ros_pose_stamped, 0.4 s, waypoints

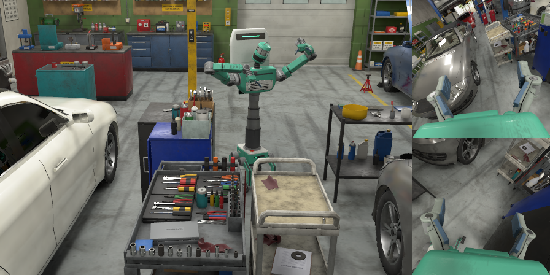R 478 -238 678, 73 10 -68, 13 -99 0, 116. L 548 198 986, 89 -38 -26, -44 -88 -19, 116. Base. Camera 4092 -2161 1643, -88 35 -33, 37 93 0
right_pose: {position: {x: 0.4776, y: -0.2385, z: 0.6778}, orientation: {x: -0.915, y: -0.060, z: -0.399, w: 0.026}}
right_gripper: {position: 0.1156}
left_pose: {position: {x: 0.5485, y: 0.1984, z: 0.9859}, orientation: {x: 0.758, y: -0.236, z: 0.605, w: 0.064}}
left_gripper: {position: 0.1160}
base: {forward: 0.0000, left: 0.0000, turn_left: 0.000}

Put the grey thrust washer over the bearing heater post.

right_pose: {position: {x: 0.4780, y: -0.2381, z: 0.6777}, orientation: {x: -0.915, y: -0.060, z: -0.399, w: 0.026}}
left_pose: {position: {x: 0.5489, y: 0.1989, z: 0.9856}, orientation: {x: 0.758, y: -0.236, z: 0.605, w: 0.064}}
base: {forward: 0.1226, left: 0.0165, turn_left: 0.002}
